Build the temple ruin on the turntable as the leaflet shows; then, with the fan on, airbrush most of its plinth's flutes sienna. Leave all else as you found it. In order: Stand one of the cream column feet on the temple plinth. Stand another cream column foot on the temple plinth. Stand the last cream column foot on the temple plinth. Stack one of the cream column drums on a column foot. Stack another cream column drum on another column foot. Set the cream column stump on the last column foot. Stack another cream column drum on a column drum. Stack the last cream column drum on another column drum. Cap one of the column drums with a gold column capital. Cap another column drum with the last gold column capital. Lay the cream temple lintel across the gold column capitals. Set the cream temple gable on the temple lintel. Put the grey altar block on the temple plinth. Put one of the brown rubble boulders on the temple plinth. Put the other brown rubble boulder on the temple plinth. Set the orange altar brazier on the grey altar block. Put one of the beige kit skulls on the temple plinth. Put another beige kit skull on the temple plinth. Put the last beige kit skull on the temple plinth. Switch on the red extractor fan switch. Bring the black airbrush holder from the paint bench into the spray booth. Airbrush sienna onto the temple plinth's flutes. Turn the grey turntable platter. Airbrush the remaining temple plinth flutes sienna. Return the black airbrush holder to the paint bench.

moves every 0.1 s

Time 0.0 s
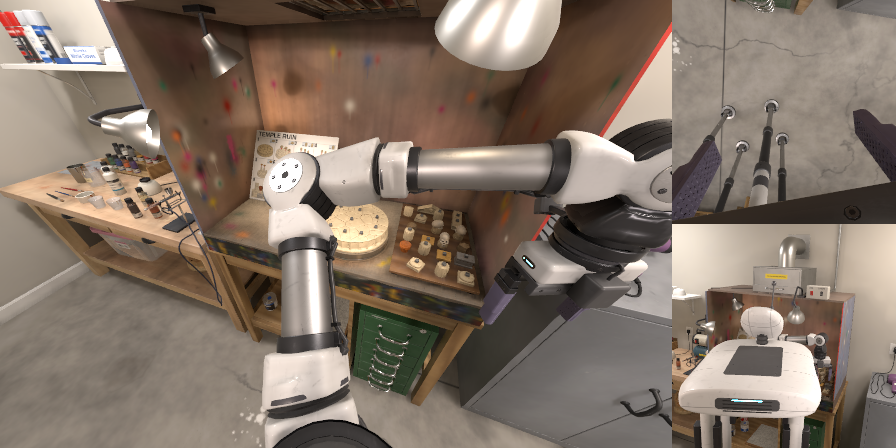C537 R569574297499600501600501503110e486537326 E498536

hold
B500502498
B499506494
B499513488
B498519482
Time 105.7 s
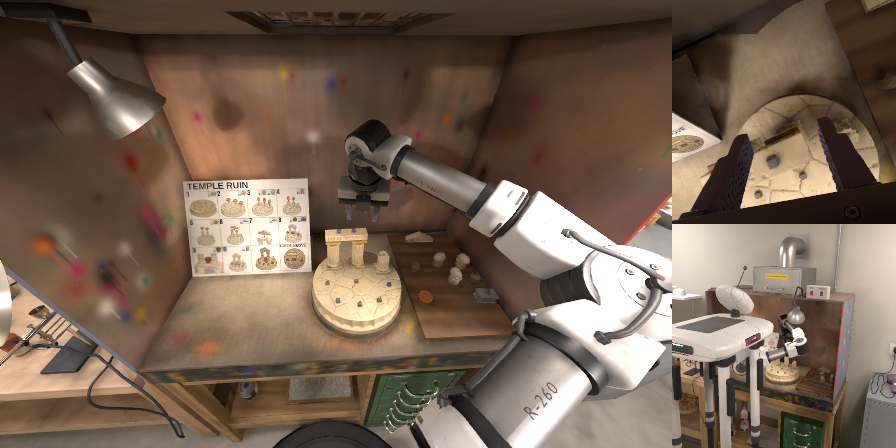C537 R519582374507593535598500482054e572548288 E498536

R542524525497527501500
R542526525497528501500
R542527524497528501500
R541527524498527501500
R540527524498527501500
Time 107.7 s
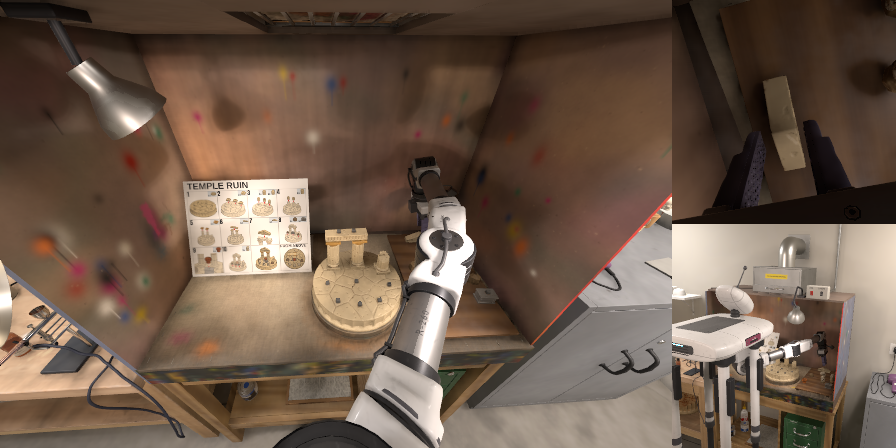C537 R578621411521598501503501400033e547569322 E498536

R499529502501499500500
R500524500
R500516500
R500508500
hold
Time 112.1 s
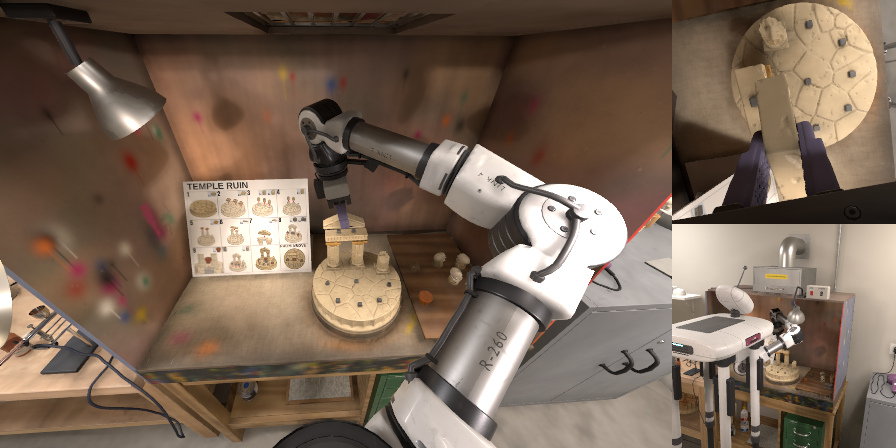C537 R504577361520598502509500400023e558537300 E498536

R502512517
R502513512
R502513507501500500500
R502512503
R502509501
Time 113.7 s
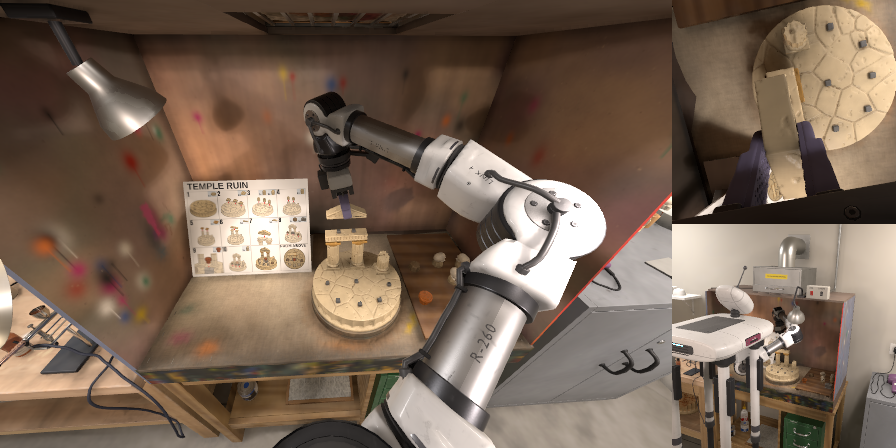C537 R506573368521598504509502400023e555536303 E498536

R500494515
R501507517499500500500
R500512515
R499511512
R500507506
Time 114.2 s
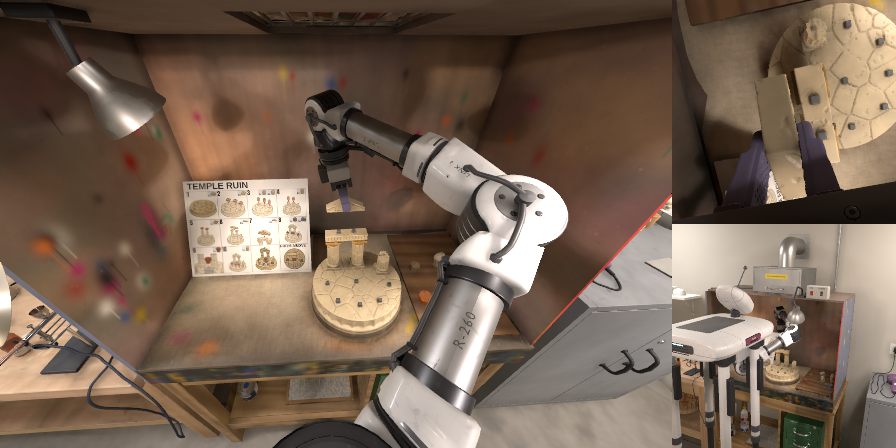C537 R506575376521598503509501400023e551537307 E498536

R500502502
hold
hold
R500503494501501499500
R499506487
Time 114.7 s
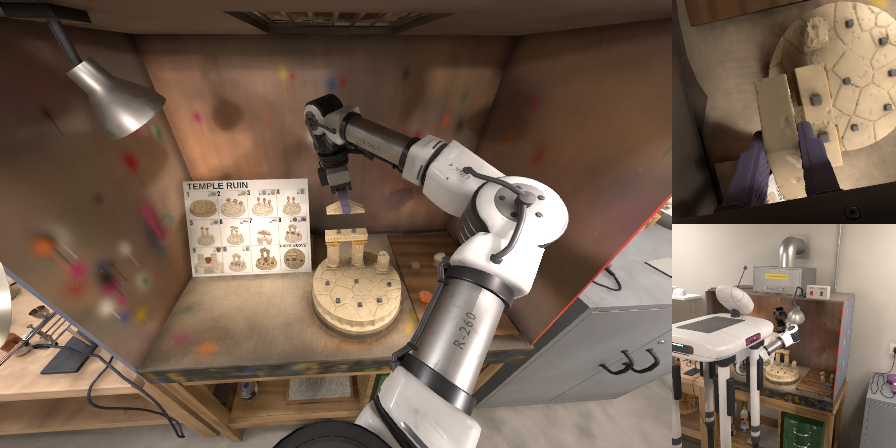C537 R506577375522598504509502400023e551538307 E498536

R499509482
R499511480501500500500
R500513485
R500514491500501500500
R501512496
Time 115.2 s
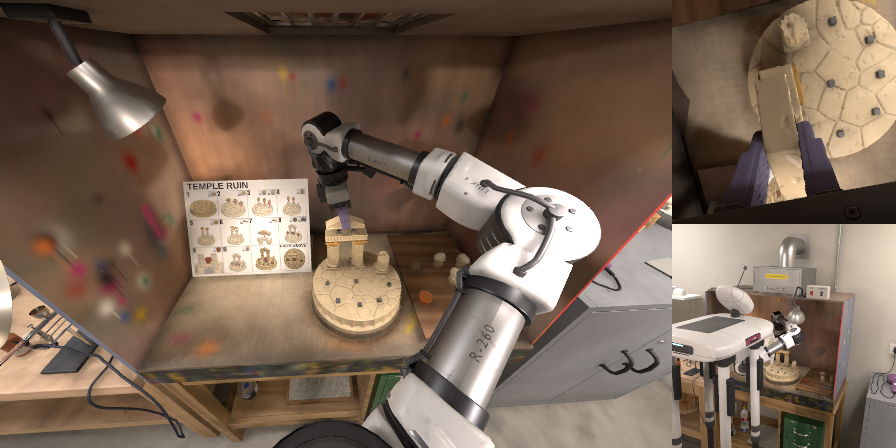C537 R506583367522597505508503400023e557539303 E498536

R502510498
R501510499
R500510500
R500507500
hold
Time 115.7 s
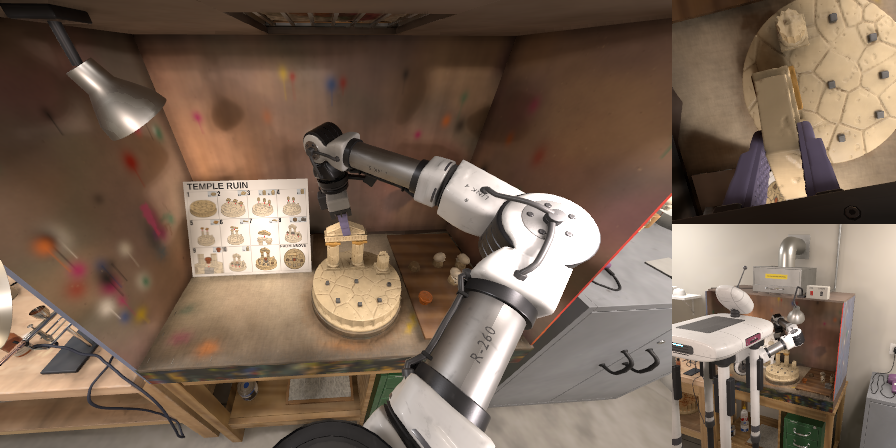C537 R506587367522597505508503400023e558541303 E498536

hold
hold
hold
R500501500500500500510
R500501500500500500506
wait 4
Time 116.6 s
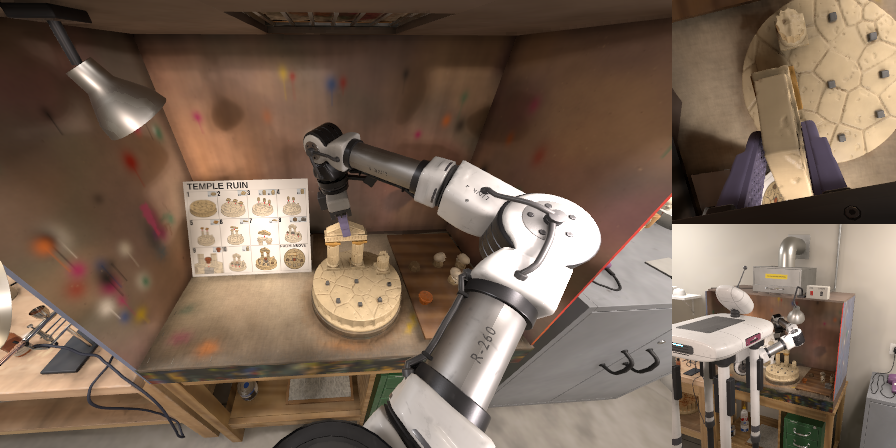C537 R506587367522597505508503400029e558541303 E498536

R501498500
R501489500
R502480500
R507474499
R516474497500501500500
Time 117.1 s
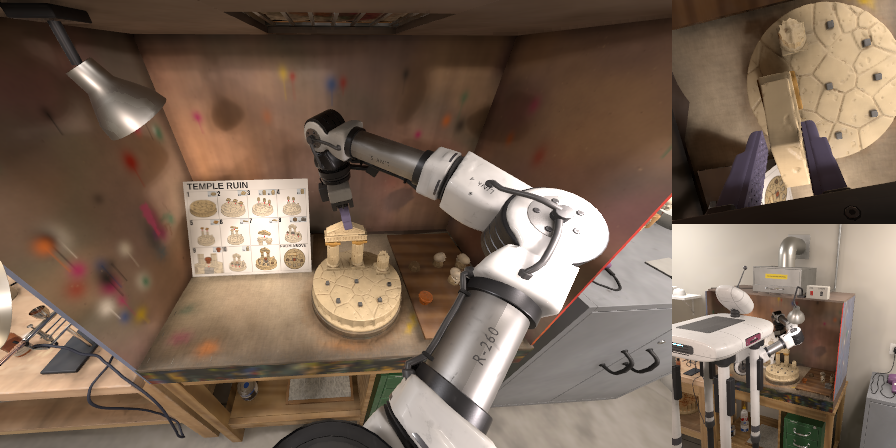C537 R507580367522597505508503400029e558538301 E498536

R529485494
R540498492499501500511
R546510490499502500500
R547517490
R546520490499502500500
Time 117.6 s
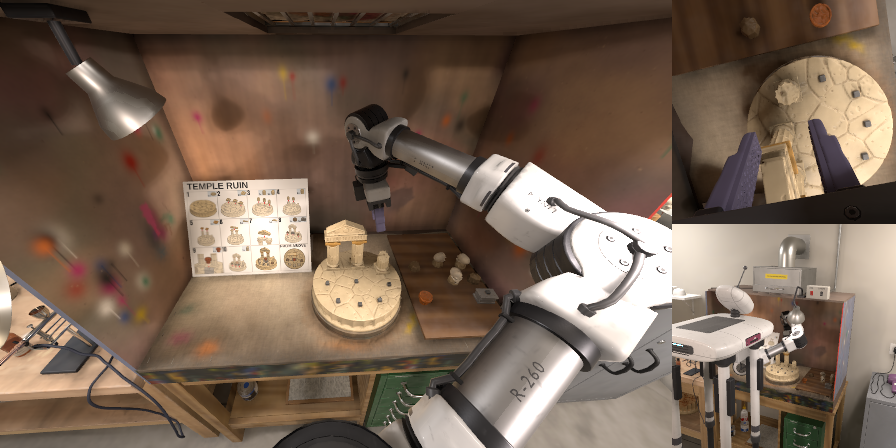C537 R528580362522598504505503400040e568540289 E498536

R546522490
R545524491500502500500
R545524491500502500500
R544524490
R544525490499501500500
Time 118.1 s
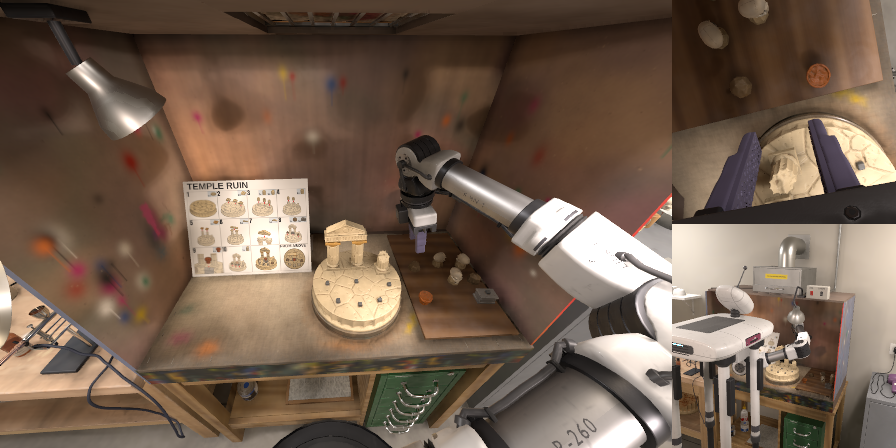C537 R553593357522598502502502400040e579549275 E498536

R544525491499502501500
R545525491
R544524490500502500500
R544524490500502500500
R545523491500502500500
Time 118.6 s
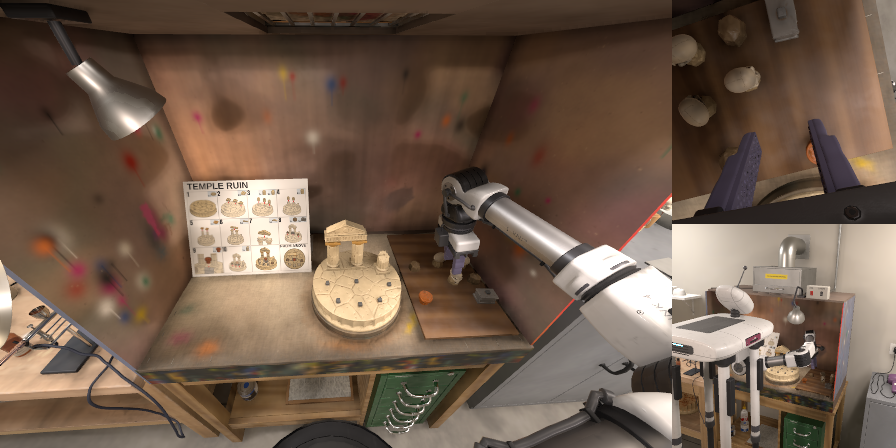C537 R578606352520598501499501400040e584558263 E498536

R545523490
R545520490499501500500
R542516491499502500500
R533511493
R522506495
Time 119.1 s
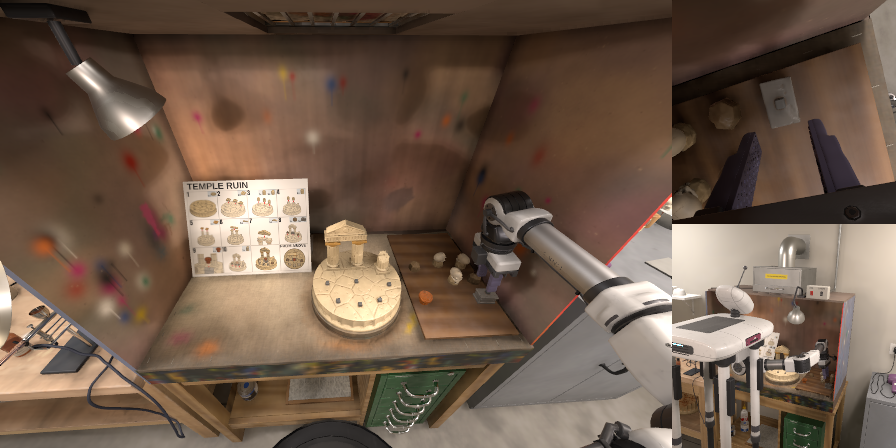C537 R600616347520598499496500400040e586563257 E498536

R511502498
hold
hold
R500500500
R501501500
R503508501501500500500
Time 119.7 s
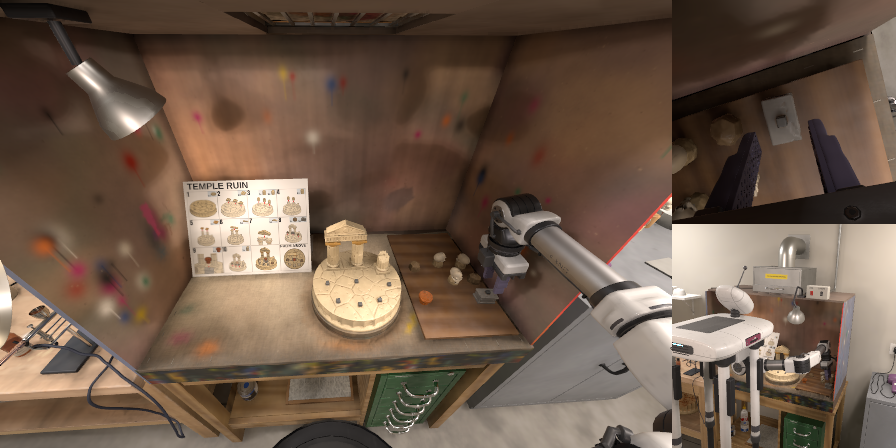C537 R603617346520598499496500400040e586564257 E498536

R504517501501499500500
R504525501501499500500
R502527501
R501522500
R500515500
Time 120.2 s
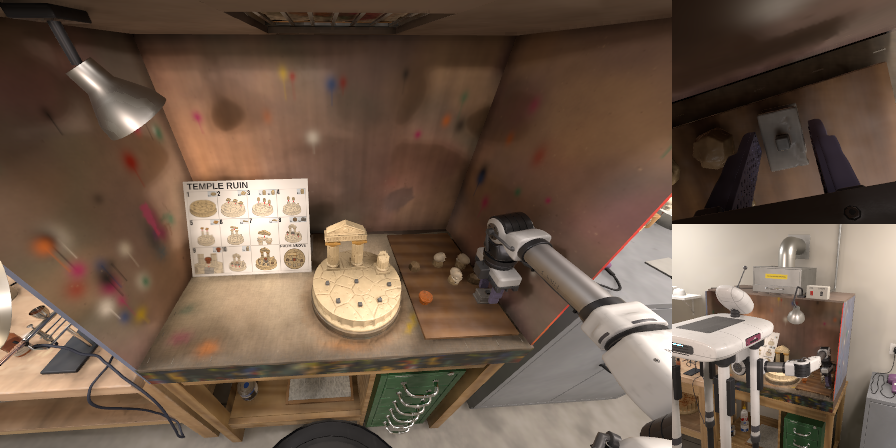C537 R605628346520598500497501400040e587570256 E498536

R500508500
hold
hold
R500499500500500500460
hold
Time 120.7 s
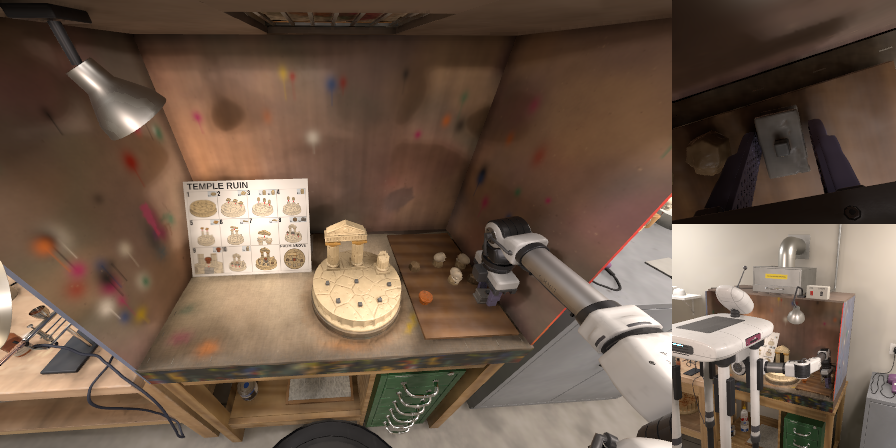C537 R605630347520598501497501400040e587571256 E498536

R500500500
hold
hold
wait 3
R498491499
R495482497e500495497
